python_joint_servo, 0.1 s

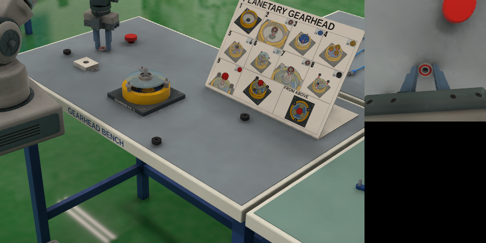R joints -25 53 14 86 -17 43 14, 546 332 18, 0 1 -100, 53 -85 0, 31. Torso joints 574. Base. Camera -394 -1373 843, 52 69 -50, 80 -60 1
arm.servo_j([-0.433, 0.932, 0.253, 1.493, -0.294, 0.745, 0.250])
arm.gripper.move(0.031)
torso.move(0.574)
base.move(0.000, 0.000, 0.000)

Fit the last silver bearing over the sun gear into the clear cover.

arm.servo_j([-0.423, 0.914, 0.255, 1.511, -0.293, 0.745, 0.244])
arm.gripper.move(0.021)
